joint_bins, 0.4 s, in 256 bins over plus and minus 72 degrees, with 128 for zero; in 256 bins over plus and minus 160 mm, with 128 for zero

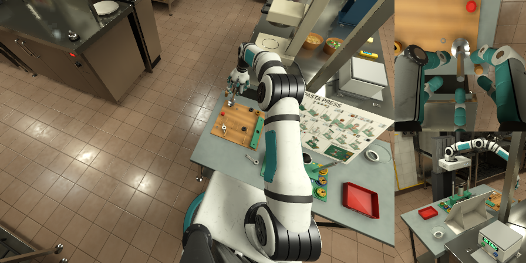R joints -23 62 53 0 65 -13, 718 278 169, 0 0 -100, 81 59 0, 58, tips 0 -36 147, 36 -11 146, 22 30 147, -22 30 147, -35 -11 146. Torso joints 722. Base. Camera 3 215 889, 43 19 -88, 41 -91 0

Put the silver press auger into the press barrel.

128 136 126 128 122 128 56 128 135 126 121 130 126 123 121 125 133 121 126 135 130 126 128 128 128 128
